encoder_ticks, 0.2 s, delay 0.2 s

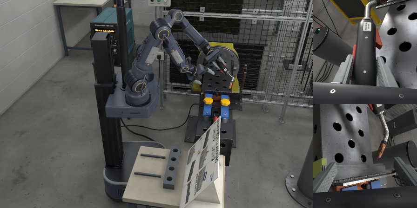R joints -33 30 -11 127 3 -22 100, 483 1 245, 69 43 -59, 69 -12 72, 100. L joints 23 45 -6 84 69 54 7, 618 265 198, 56 -70 -44, -76 -23 -61, 39. Torso joints 520. Base. Camera 277 -1718 1177, -5 83 -55, 100 5 -2
1677,2391,1925,3495,2080,1793,3183,100,2308,2561,1978,3003,2829,2666,2128,39,520,0,0,2048

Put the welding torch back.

1541,2360,1821,3524,2241,1843,3134,100,2288,2596,1908,2895,2712,2789,2389,0,520,0,0,2048
